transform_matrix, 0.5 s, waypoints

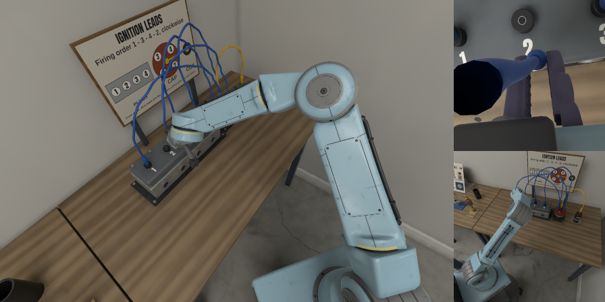R 623 333 177, 51 35 -78, 57 -82 0, 15. Base. Camera 123 258 711, 60 -13 -79, -29 -95 -6
matrix: 0.645 0.568 0.511 0.623 0.445 -0.823 0.354 0.333 0.622 -0.001 -0.783 0.177; gripper: 0.015
base: 0.000 0.000 0.000

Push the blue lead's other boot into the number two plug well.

matrix: 0.650 0.568 0.506 0.651 0.442 -0.823 0.355 0.372 0.618 -0.007 -0.786 0.167; gripper: 0.000
